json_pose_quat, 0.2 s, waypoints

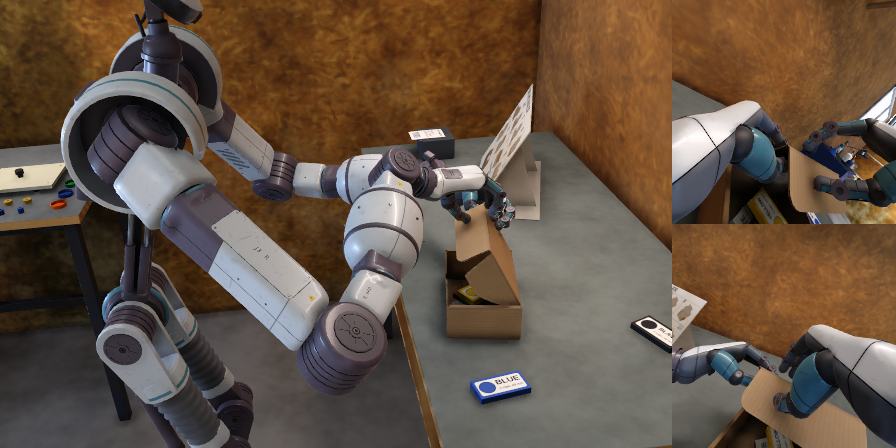R 678 24 230, 40 27 -88, 91 -2 41, 37, tips 19 30 153, 30 87 155, 6 87 154. L 715 54 188, -12 -98 -17, -98 15 -14, 2, tips 15 -50 151, 29 -68 152, 5 -76 155. Base. Camera 317 -1325 946, 3 88 -47, 99 -7 -7
{"right": {"position": [0.678, 0.024, 0.230], "rotation": [0.050, 0.673, 0.697, 0.243], "gripper": 0.037, "thumb": [0.019, 0.030, 0.153], "index": [0.030, 0.087, 0.155], "middle": [0.006, 0.087, 0.154]}, "left": {"position": [0.715, 0.054, 0.188], "rotation": [0.450, 0.463, -0.609, 0.461], "gripper": 0.002, "thumb": [0.015, -0.050, 0.151], "index": [0.029, -0.068, 0.152], "middle": [0.005, -0.076, 0.155]}, "base": [0.000, 0.000, 0.000]}

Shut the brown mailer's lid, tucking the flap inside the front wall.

{"right": {"position": [0.679, 0.024, 0.223], "rotation": [0.073, 0.672, 0.687, 0.267], "gripper": 0.038, "thumb": [0.020, 0.028, 0.154]}, "left": {"position": [0.715, 0.053, 0.188], "rotation": [0.451, 0.465, -0.609, 0.458], "gripper": 0.000, "thumb": [0.028, -0.081, 0.137], "index": [0.029, -0.060, 0.149], "middle": [0.006, -0.059, 0.147]}}
